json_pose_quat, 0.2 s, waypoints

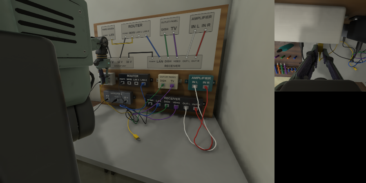R 777 281 991, 5 1 -100, 5 -100 0, 14. Base. Camera 80 -220 1130, 90 35 -25, 35 -94 -2
{"arm": {"position": [0.777, 0.281, 0.991], "rotation": [0.003, -0.999, -0.023, -0.023], "gripper": 0.014}, "base": [0.000, 0.000, 0.000]}

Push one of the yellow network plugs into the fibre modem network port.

{"arm": {"position": [0.782, 0.281, 0.991], "rotation": [0.004, -0.999, -0.024, -0.022], "gripper": 0.004}}
